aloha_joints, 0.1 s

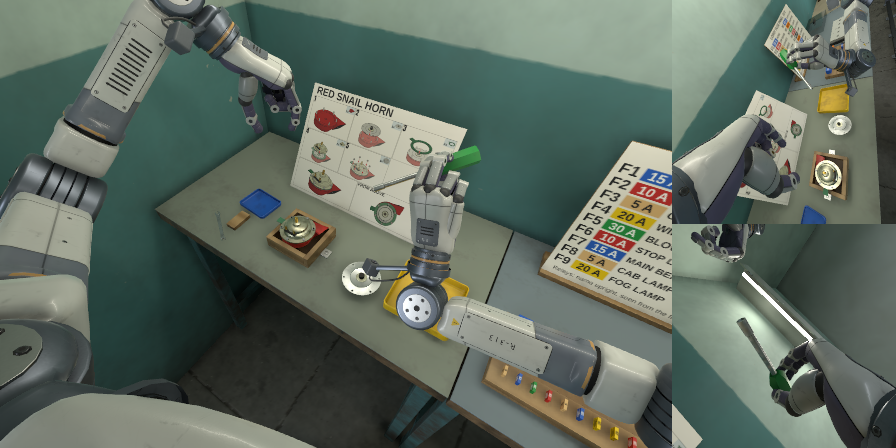R joints 56 17 -94 96 -84 -84 84, 573 41 323, 97 -6 22, -18 33 93, 19, tips 15 29 124, 23 64 125, 4 63 125, -10 43 56, -22 42 51. L joints 60 56 -25 92 93 -97 -31, 537 335 349, 0 1 -100, -50 86 0, 27, tips 15 -17 124, 15 -76 125, 6 -44 74, -10 -40 66, -21 -39 60. Torso joints 776. Base. Head 24 48. Camera 122 32 646, 61 27 -74, 41 -91 0
[1.043, 0.979, -0.442, 1.612, 1.631, -1.694, -0.536, 0.28, 0.015, -0.017, 0.124, 0.015, -0.076, 0.125, 0.006, -0.044, 0.074, -0.010, -0.040, 0.066, -0.021, -0.039, 0.060, 0.979, 0.293, -1.633, 1.671, -1.461, -1.459, 1.461, 0.20, 0.015, 0.029, 0.124, 0.023, 0.064, 0.125, 0.004, 0.063, 0.125, -0.010, 0.043, 0.056, -0.022, 0.042, 0.051, 0.776, 0.000, 0.000, 0.000, 0.420, 0.838]

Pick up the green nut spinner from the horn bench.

[1.043, 0.980, -0.441, 1.613, 1.631, -1.693, -0.535, 0.29, 0.014, -0.018, 0.124, 0.016, -0.076, 0.125, 0.006, -0.044, 0.075, -0.010, -0.040, 0.066, -0.021, -0.038, 0.060, 1.067, 0.260, -1.757, 1.630, -1.562, -1.341, 1.281, 0.05, 0.019, 0.070, 0.103, 0.020, 0.042, 0.116, 0.005, 0.043, 0.115, -0.010, 0.043, 0.056, -0.021, 0.041, 0.052, 0.776, 0.000, 0.000, 0.000, 0.418, 0.837]
